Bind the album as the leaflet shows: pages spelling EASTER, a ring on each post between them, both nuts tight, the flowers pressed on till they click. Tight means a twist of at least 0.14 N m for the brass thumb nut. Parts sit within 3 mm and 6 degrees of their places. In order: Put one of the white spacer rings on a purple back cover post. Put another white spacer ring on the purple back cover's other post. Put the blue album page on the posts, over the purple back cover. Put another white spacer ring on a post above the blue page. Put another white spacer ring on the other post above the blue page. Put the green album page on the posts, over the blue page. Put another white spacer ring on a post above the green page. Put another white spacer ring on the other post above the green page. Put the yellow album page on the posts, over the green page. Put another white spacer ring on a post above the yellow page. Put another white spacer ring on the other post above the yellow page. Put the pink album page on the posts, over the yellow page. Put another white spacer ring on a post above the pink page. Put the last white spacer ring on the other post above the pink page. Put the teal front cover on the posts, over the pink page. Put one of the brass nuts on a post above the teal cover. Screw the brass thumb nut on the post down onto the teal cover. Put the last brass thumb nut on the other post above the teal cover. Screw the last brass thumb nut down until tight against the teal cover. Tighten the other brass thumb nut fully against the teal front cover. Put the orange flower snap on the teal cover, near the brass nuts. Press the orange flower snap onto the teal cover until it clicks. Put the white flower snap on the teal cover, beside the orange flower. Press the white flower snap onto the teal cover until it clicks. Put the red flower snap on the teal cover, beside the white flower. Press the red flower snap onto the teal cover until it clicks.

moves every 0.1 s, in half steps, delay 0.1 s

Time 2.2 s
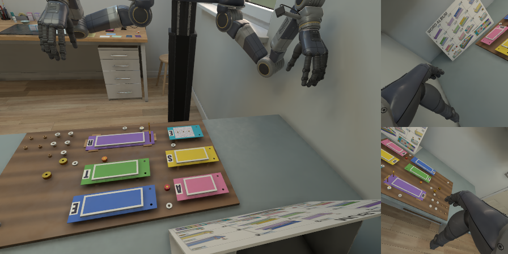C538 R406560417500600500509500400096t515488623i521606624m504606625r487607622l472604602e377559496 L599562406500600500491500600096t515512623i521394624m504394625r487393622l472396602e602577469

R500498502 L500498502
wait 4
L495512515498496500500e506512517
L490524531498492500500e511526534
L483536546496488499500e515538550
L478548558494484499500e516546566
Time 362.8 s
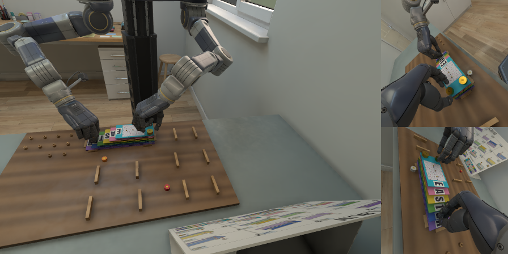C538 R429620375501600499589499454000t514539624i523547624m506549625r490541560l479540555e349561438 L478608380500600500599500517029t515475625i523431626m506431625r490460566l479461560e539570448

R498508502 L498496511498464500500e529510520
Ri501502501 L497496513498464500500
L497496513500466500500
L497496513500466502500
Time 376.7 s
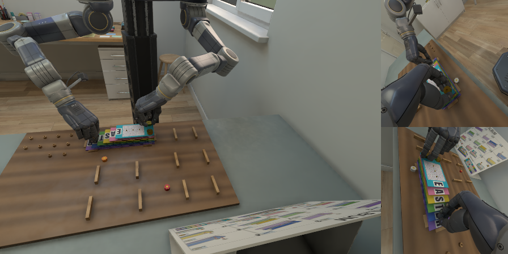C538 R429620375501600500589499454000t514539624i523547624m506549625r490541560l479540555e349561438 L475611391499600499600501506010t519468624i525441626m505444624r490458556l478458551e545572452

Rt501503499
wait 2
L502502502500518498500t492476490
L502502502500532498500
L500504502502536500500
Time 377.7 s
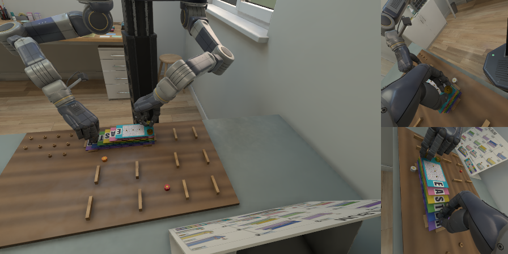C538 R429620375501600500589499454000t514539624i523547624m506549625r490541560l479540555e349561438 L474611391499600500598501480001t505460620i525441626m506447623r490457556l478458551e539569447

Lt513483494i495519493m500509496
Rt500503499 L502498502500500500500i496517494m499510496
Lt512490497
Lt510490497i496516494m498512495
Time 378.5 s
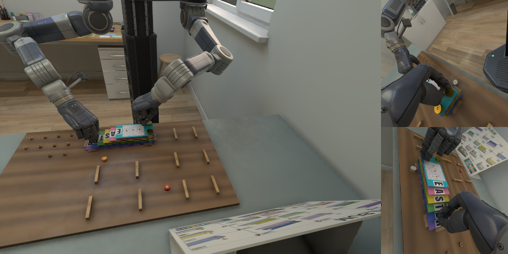C538 R429620375501600499589499454000t514539624i523547624m506549625r490541560l479540555e349561438 L473611391499600500598501480000t508449618i523446626m508444626r490457556l478458551e538569447

Lt505523506i501489500m498490500r500501506l501503506
Lt505526506i501487500m500489500r500502508l501502506
Lt505529506i500489499m500491500
L509506504t508527506m500496500l500500503
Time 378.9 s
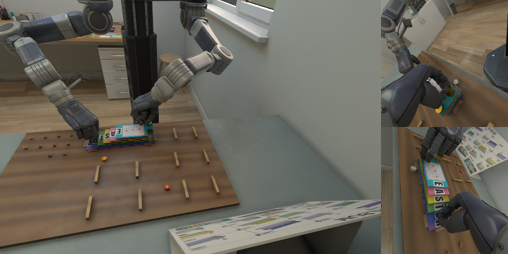C538 R429620375501600499589499454000t514539624i523547624m506549625r490541560l479540555e349561438 L473610391499600500598501479015t508463620i524434626m507433626r490460564l479461558e538568447

Lt511524505i499499500r500500502
Lt506506502
Lt500495500
Lt497491500
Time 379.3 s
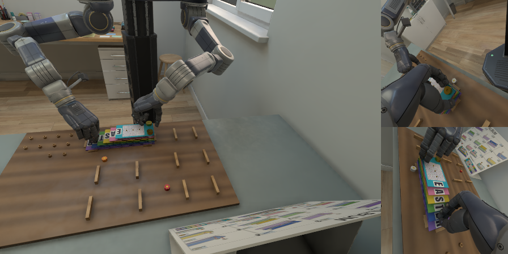C538 R429620375500600499589499454000t513539624i523546624m506549625r490541560l479540555e349561438 L474611391499600500598501480036t518483625i523432626m506432626r490460566l478461560e539569447

hold
Lt499496500
hold
hold
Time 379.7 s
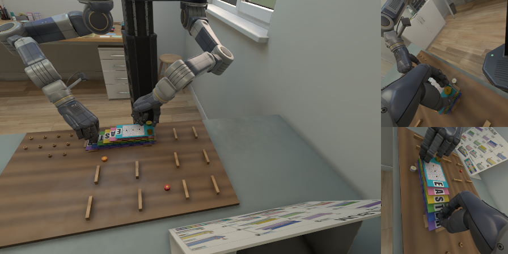C538 R429620375501600499589499454000t513539624i523546624m506549625r490541560l479540555e349561438 L474611391499600500598501480028t515475625i523432626m506432626r490460566l478461560e539569447

hold
hold
hold
L498498502500500498500
hold
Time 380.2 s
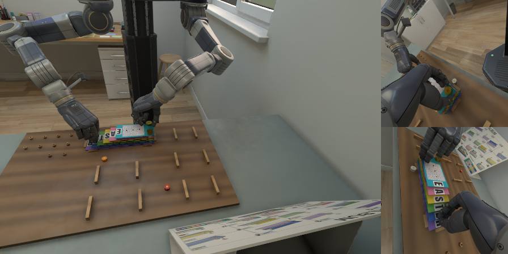C538 R429620375501600499589499454000t513539624i523546624m506549625r490541560l479540555e349561438 L474611391500600500598500480027t515474625i523432626m506432626r490460566l478461560e539569447

hold
hold
L506498501500492500500
L509498502500484500500
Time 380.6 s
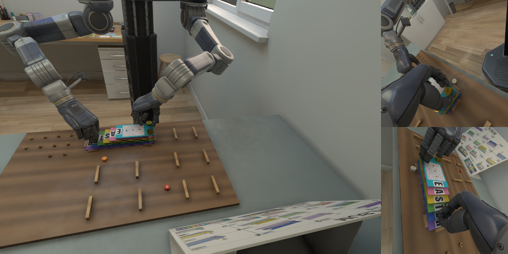C538 R429620375501600499589499454000t513539624i523546624m506549625r490541560l479540555e349561438 L474611391500600500598500480027t515474625i523432626m506432626r490460566l478461560e538568447

L507500503500472500500
L503500503500458500500
L501500504500442500500e540520532
L501498504498430500500
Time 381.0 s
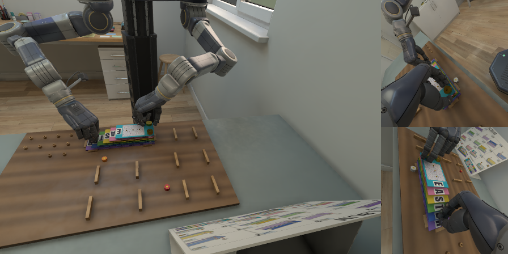C538 R429620375501600499589499454000t513539624i523546624m506549625r490541560l479540555e349561438 L475611391501600500600499507027t515474625i523433626m506432626r490460566l478461560e543571450

L501498504498424500500
L498498502500426502500
L498500502500436502500e518504517
L498500502500450500500
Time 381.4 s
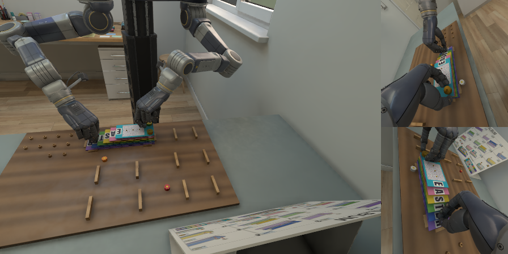C538 R429620375501600499589499454000t513539624i523546624m506549625r490541560l479540555e349561438 L475611392500600500582500558027t515474625i523433626m506432626r490460566l478461560e551575457

L500500502500470500500
L500504502500488500500
L500504502500496500500
hold
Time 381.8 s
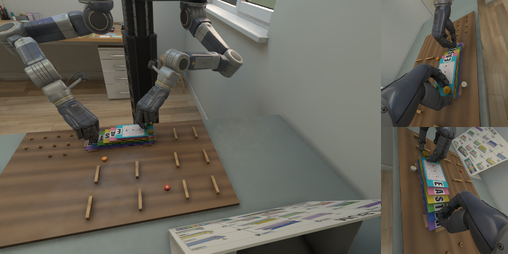C538 R429620375501600499589499454000t513539624i523547624m506549625r490541560l479540555e349561438 L475611392500600500569500572027t515474625i523433626m506432626r490460566l478461560e552575459

hold
Rt501504499 Lt500494500i500505500m500505500
Li500506500m500506500
Lt500494500i500506500m500506500
Lt500499499i500507499m500506499
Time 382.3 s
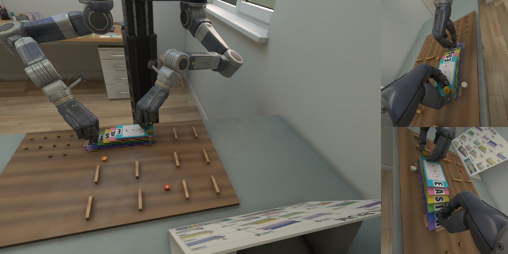C538 R429620375501600499589499454000t514539624i523547624m506549625r490541560l479540555e349561438 L475611392500600500569500573021t515471625i523436626m506435626r490460566l478461560e552576459

Li500507499m500506499
Li500502500m500506500
Lt501486496i499504498m500504498r500500499l500500499
Lt502475493i498509497m499507496r500500497l501500497
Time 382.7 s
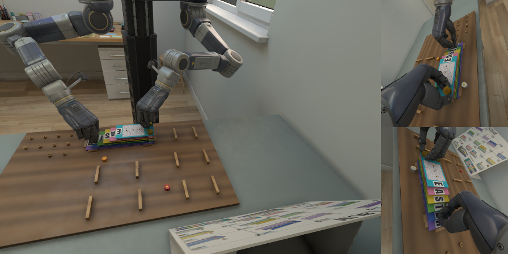C538 R429620375501600499589499454000t514539624i523547624m506549625r490541560l479540555e349561438 L475611391500600500569500573016t515472625i524440626m507441626r490460566l478461560e552576459

Rt501503499 L503500503500504500500t503468488i498513495m499511494
L500500502500524500500i498514495m499512494r500500497l501499497
L500500500500548500500i498515494m499513494r500500497l501499497
L498500502500558500500t505473489i497516494
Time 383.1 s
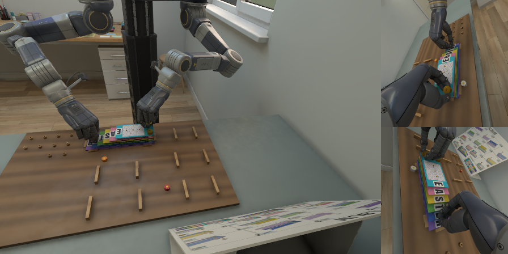C538 R429620375500600499589499454000t514539624i523546624m506549625r490541560l479540555e349561438 L475611391500600500577500563011t513467624i524440626m506442625r490460563l479461556e552575459

L499500504500554500500m500510495r500500497l500500498
L497500505500534500500t504473489i496518493m500507496r500499497l500500498
hold
Lt500472489m500505497r500499497l500499498
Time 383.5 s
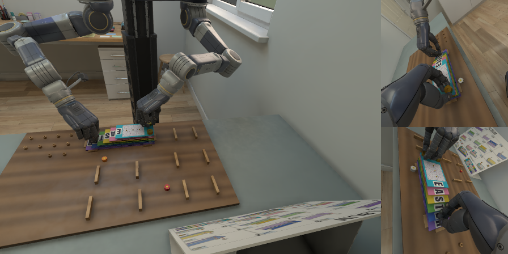C538 R429620375501600500589499454000t514539624i523546624m506549625r490541560l479540555e349561438 L475611391500600499593500537010t517467624i523438626m505445623r490459559l479460553e550574456

hold
hold
Ri501504501 L497502507502526500500r500499499l500499499
L497502507502546500500
L497500507500534500500t498473489i498518494r500499499e486486483
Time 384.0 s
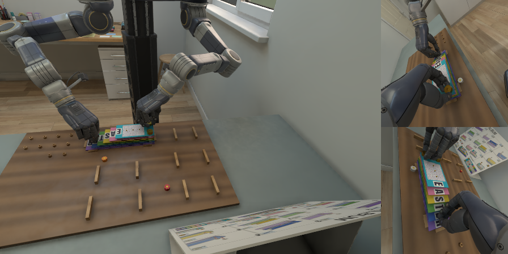C538 R429620375500600499589499454000t514539624i523546624m506549625r490541560l479540555e349561438 L475611391500600500595500530010t518467624i523437626m506445623r490458557l478459551e549574455

hold
Lt495473488i499518493m500503498
hold
L498502509502506500500t494474489i499520493
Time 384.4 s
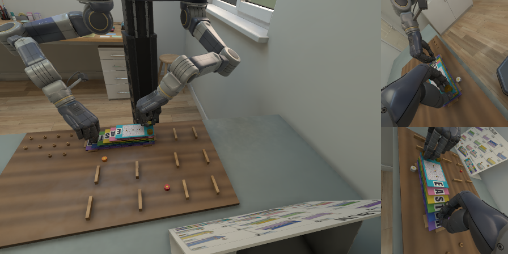C538 R429620375500600500589499454000t514539624i523547624m506549625r490541560l479540555e349561438 L475611391499600499599501516010t520466624i522436626m506446623r490458556l478459551e547572453

L497502507502526498500i497522491
L497502507502544498500
L495502507500534500500t493475489i496519493m501503499
hold
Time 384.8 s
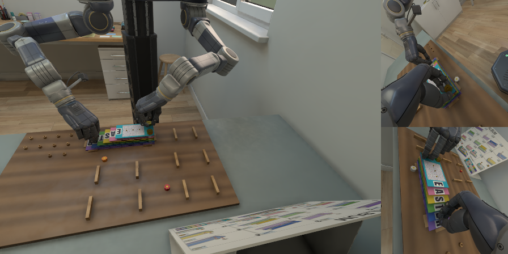C538 R429620375500600499589499454000t514539624i523547624m506549625r490541560l479540555e349561438 L475611391500600500600500499008t515465624i524437626m505447623r490457556l478459551e544570450

L500500508t505476491i497522492
Lt512483493i498516494m500505497
Lt512488496m499510495
Rt500503499 Li498512495m498512494
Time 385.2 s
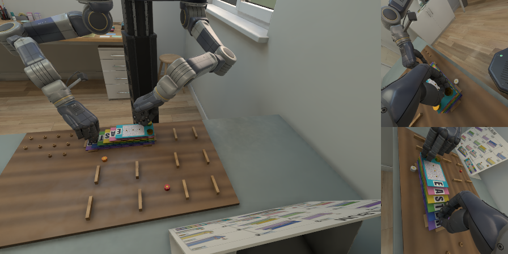C538 R429620375501600499589499454000t514539624i523548624m506549625r490541560l479540555e349561438 L473611391499600499600501493000t506449617i523444624m507443624r490457556l478459551e542570449

Lm498513494
Ri501502501 Lt510489496i497513495
L500500502500500500500m500514493
hold
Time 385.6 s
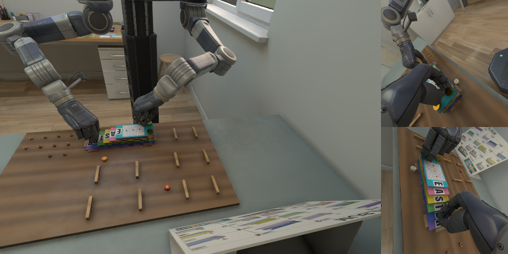C538 R429620375501600499589499454000t514540624i523548624m506549625r490541560l479540555e349561438 L474611391499600499600501493000t507448618i524444625m506442625r490457556l478459551e542570449

L505500503i497512495
Lt509489495i497511496m499515493
L500500502500500500500
Li498512495m498516492
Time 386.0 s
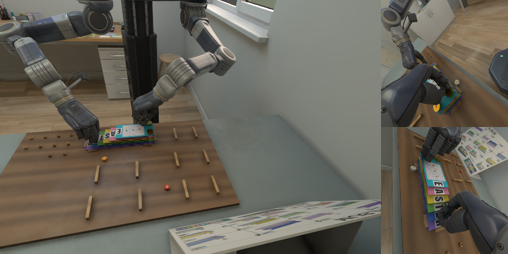C538 R429620375501600499589499454000t514539624i523547624m506549625r490541560l479540555e349561438 L473611391498600499600502492000t508448618i523447624m507442626r490457556l478459551e542570449

Ri500502501 Lt509488495i498511495
Lt508489494m497516492
Lm497515493
Lt507494496i499506497m497512494r500500501l500500501
Lt506509501i500496500m497503497r500501504
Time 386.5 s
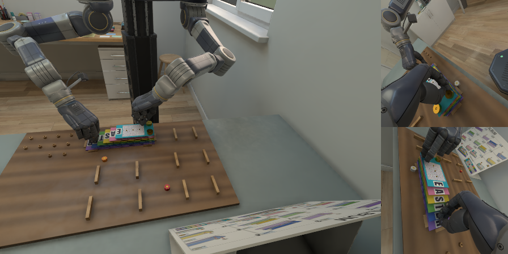C538 R429620375501600499589499454000t514539624i523547624m506549625r490541560l479540555e349561438 L472611391497600499600503492000t510448618i523450624m509442626r490457556l478459551e542570449

Lt504524505i501487502m499491500r500502508l501502505
Lt504528506i501484502m499488501r500502507l501502507
Lt504531507i501486502
Lt504532507i500493500m500495500r500500502l500501504
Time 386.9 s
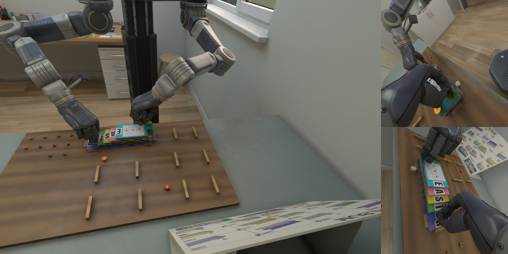C538 R429620375501600499589499454000t514539624i523547624m506549625r490541560l479540555e349561438 L471610391497600499600503492002t513454617i524439625m506435626r490460563l479460556e541570449

L515506501t505533507m500499499r500500502l500500502
Lt505535507m500501499
Lt506535506
Lt504526503
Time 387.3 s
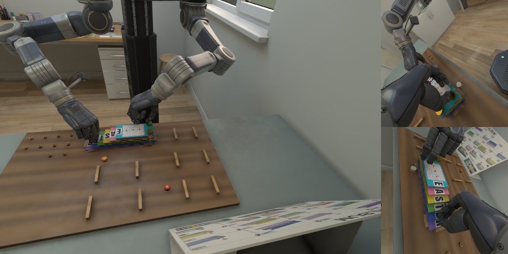C538 R429620375501600499589499454000t514539624i523547624m506549625r490541560l479540555e349561438 L471609391497600499600503492023t516469622i524432625m506431626r490460566l479461560e542570449

Lt504524503
Lt504523504m500501500
hold
hold
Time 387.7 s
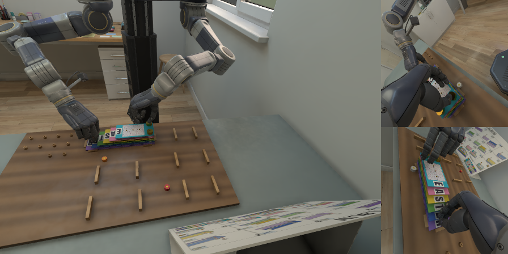C538 R429620375501600499589499454000t514539624i523547624m506549625r490541560l479540555e349561438 L471609391497600498600503492024t516471623i524432625m506431626r490460566l479461560e541570449

Lt503523503
hold
Lt503525502i500499501m500499500
L519514502t503527501i500499500
Rt501504500 L527508502503496493500t503528501i500499500
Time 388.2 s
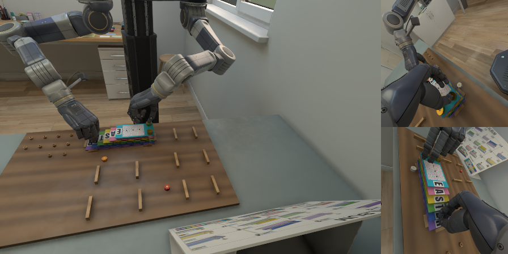C538 R429620375501600499589499454000t514539624i523547624m506549625r490541560l479540555e349561438 L471608391497600498600503492024t516470624i524431626m506432626r490460566l479461560e541569449

L527488502t503528501
Rt501504499 L509452502t498495499
L508432509500494500500t497482499
L520430516500486500500t497480499e532472507
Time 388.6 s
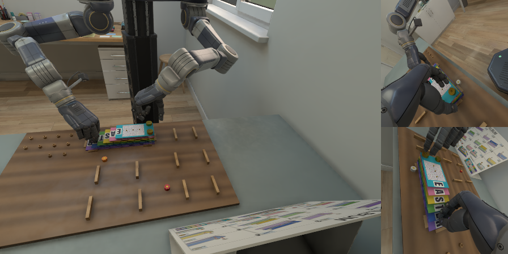C538 R429620375500600500589499455000t513539624i523546624m506549625r490541560l479540555e349561438 L475603392500600499600500494046t517492626i524431625m506431626r490460566l479461560e543567449

L534446524500476500500
L543470530500468502500
R498504502 L548488533500464502500
R498498502 L548496533500464502500
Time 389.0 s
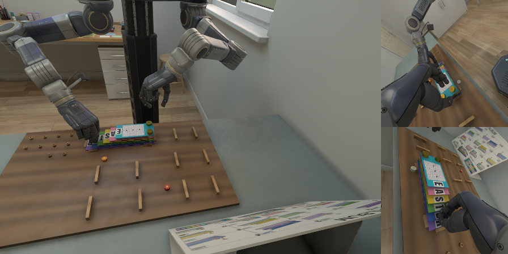C538 R429620375500600500589499454000t514539624i523547624m506549625r490541560l479540555e349561438 L484593398499600499599501517030t515476625i524431625m506431626r490460566l479461560e556566456

R498490502 L546498533500464502500
R501480504 L546498535500464502500e547514557
R501468504t500503499 L549498537500464502500
R501460504 L549500539500464502500
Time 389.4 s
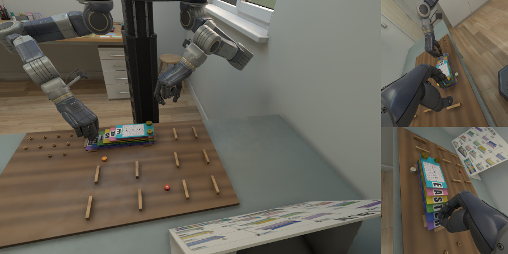C538 R429617375500600500589500455000t514540624i523549625m506549625r490541560l479540555e348560438 L493593403498600499591502540030t515476625i524431625m506431626r490460566l479461560e564569466

R500456502i500499500 L549500537498464500500
R500456502e498474492 L548500535498464500500
R502458502e498474492 L548500535500464500500
R502464502e499480494 L548500535500464502500
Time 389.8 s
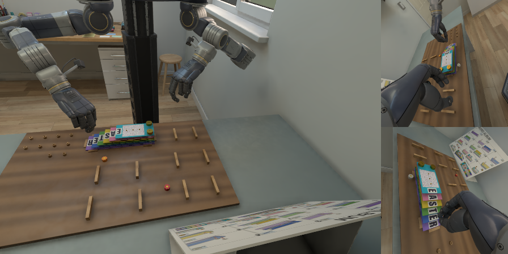C538 R429607375500600500589500455000t514540624i524549625m506549625r490541560l479540555e348555438 L504593411497600497577504564030t515476625i524431625m506431626r490460566l479461560e571573480

R500472502 L546500535500464502500
R500480502 L546500535498464500500
R500488502 L548500535498464500500e511510559
L548500535500464500500
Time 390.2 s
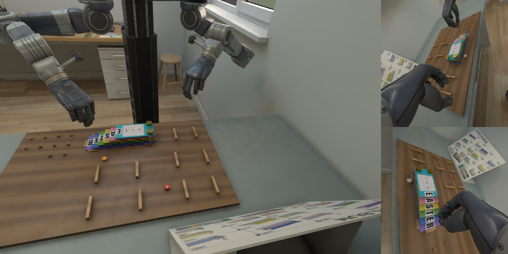C538 R429602375500600500589500454000t514540624i524549625m506549625r490541560l479540555e347552437 L514593418497600496556505583030t515476625i524431625m506431626r490460566l479461560e574577494

L548500535500464500500
L546500535500462500500
L546500535500462500500
L546500535498464500500
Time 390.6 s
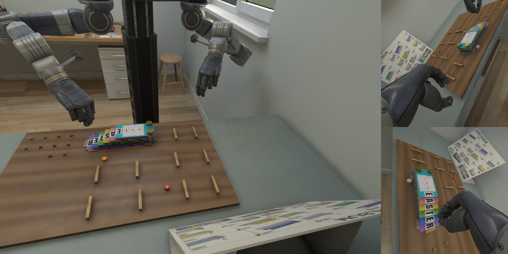C538 R429602375500600500589500454000t514540624i524549625m506549625r490541560l479540555e347552437 L525593425498600495530506595030t515476625i524431625m506431626r490460566l479461560e575580507

L546500535498464498500
L546500535500464498500e492506547
L548498535500464500500e491504545
L548500535500464500500e489508543
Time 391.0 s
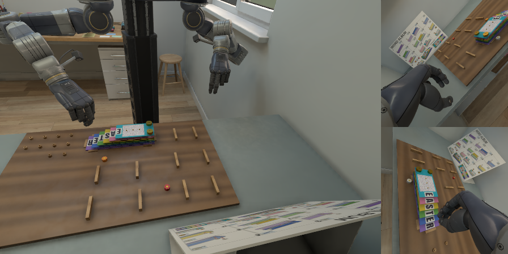C538 R429602375500600500589500454000t514540624i524549625m506549625r490541560l479540555e347552437 L536593432500600493502507600030t515476625i524431625m506431626r490460566l479461560e573583518

L546500535498464498500e486508540
R498498502 L546500533498464498500
L546498533500464500500
L546500535500464500500
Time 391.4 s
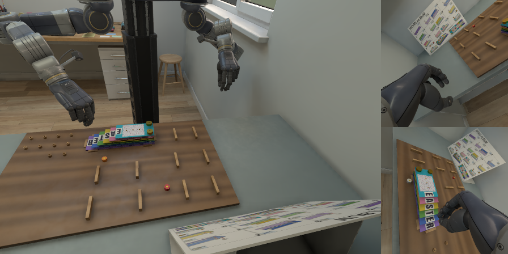C538 R429602375500600500589500454000t514540624i524549625m506549625r490541560l479540555e347552437 L547593440502600492471508595030t515476625i524431625m506431626r490460566l479461560e569586529

L548500535500464498500
L548500535500462498500
L546498535498462498500
L546500533498464498500e490500522
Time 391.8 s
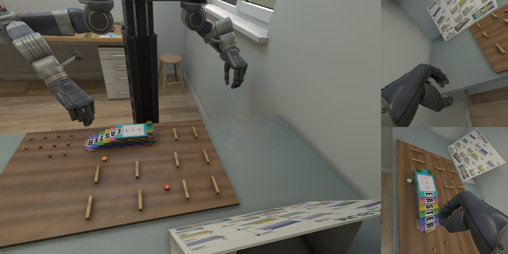C538 R429602375500600500589500454000t514540624i524549625m506549625r490541560l479540555e347552437 L557593446505600492449509585030t515476625i524431625m506431626r490460566l479461560e566587534

L544500532500466498500e495496517
L539500529500470500500
L529500522500478500500
L522500518500484498500
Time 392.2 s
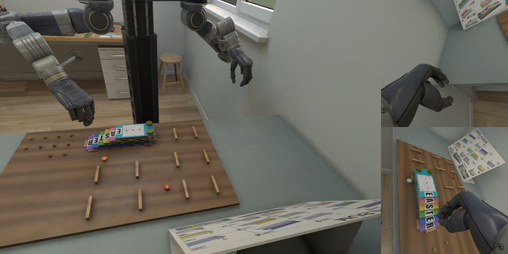C538 R429602375500600500589500454000t514540624i524549625m506549625r490541560l479540555e347552437 L566593453507599492430510570030t515476625i524431625m506431626r490460566l479461560e564588538

L513498512
L503498505500498500500
hold
hold
hold
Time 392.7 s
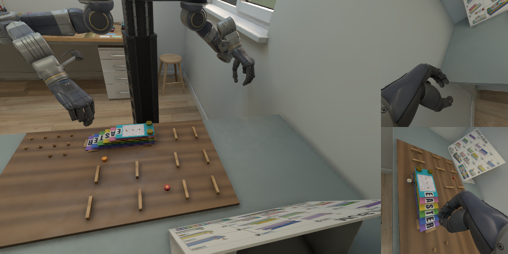C538 R429602375500600500589500454000t514540624i524549625m506549625r490541560l479540555e347552437 L568593454508599492426511567030t515476625i524431625m506431626r490460566l479461560e563588539

Rt500496501i501509502m500496497 L500500502
Rt499481503i500527504m499489482r500500501
Rt498467503i496545502m499488465r500500502l500500502
Rt497458499i492545497m500497458r500501503l500499503
Rt502468497i493530495r500501503l500498503
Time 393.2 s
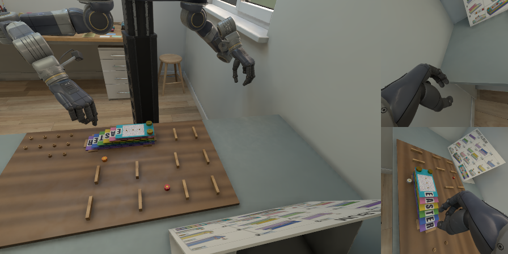C538 R429602375500600500589500454018t513523627i524575629m505538606r490541561l479540555e347552437 L569593454508599492426511567030t515476625i524431625m506431626r490460566l479461560e563588539

Rt502478496i494514496m501504487r500500502l500499503
Rm501502497r500500502
Rt501495499i499503499m501502497r500499501
Rm500502497r500499501
